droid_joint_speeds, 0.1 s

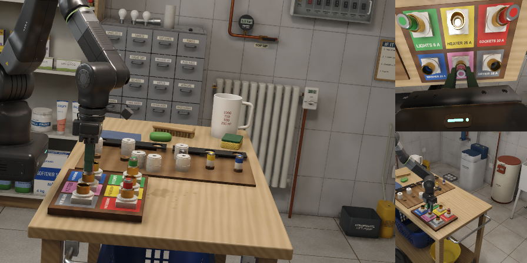R joints 43 37 94 0 49 -43, 349 -360 934, 0 0 -100, 1 -100 0, 22. Torso joints 476. Base. Camera 502 -1957 1447, 7 97 -24, 99 -4 10

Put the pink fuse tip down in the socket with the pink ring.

[-0.03, 0.03, 0.02, 0.00, -0.05, 0.03, 1.00, -0.001, 0.000, 0.000, 0.00]
